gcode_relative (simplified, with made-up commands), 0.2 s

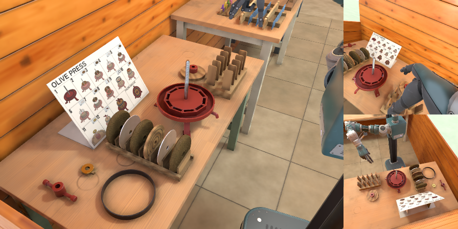R 396 -400 389, 12 30 -95, 99 -3 12, 96, tips 15 -12 123, 24 105 124, 6 106 125, -10 40 66, -21 39 59. Base. Camera 319 700 838, 24 -71 -67, -94 -33 1

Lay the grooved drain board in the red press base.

G91 G1 X27.5 Y15.9 Z-12.7 A5.5 B0.6 C0.6 S96.0
